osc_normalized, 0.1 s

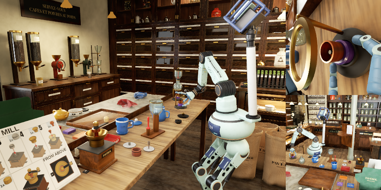R 83 -492 52, 82 -13 -56, -55 8 -83, 125, tips 0 -111 128, 44 25 147, -43 25 147. Base. Camera 991 1306 536, -27 -94 -20, -96 28 0

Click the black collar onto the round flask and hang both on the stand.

[-0.061, 0.011, 0.025, 0.000, 0.000, 0.000, -0.77, 0.000, 0.000, 0.000, 0.000, 0.000, 0.000, 0.000, 0.000, 0.000, 0.000, 0.000, 0.000]
